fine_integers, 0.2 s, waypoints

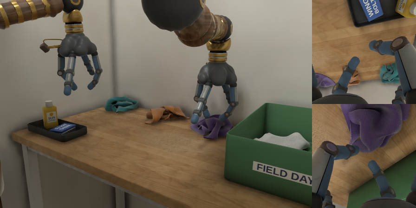R 656 -208 84, 0 0 -100, -9 -100 0, 34, tips 0 -27 179, 146 0 157, 0 27 178, -146 0 158. L 468 220 176, 8 0 -100, -50 87 -4, 36, tips 0 28 179, 146 0 158, 0 -28 179, -145 0 158. Base. Camera -181 -481 339, 83 50 -25, 52 -86 0
65607,-20802,8421,31367,-1438,-36,3362,0,-2671,17925,14576,9,15731,22,2651,17850,-14599,6,15755,46832,22045,17585,-7877,29564,-344,3627,0,2801,17907,14560,13,15796,20,-2786,17870,-14524,12,15834,0,0,0

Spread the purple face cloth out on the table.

65620,-20827,7442,31368,-1430,-31,3376,0,-2643,17833,14570,10,15754,21,2689,17866,-14627,6,15729,46832,22028,17589,-7878,29564,-348,3640,0,2784,17901,14589,14,15769,19,-2821,17885,-14574,13,15810,2,17,2
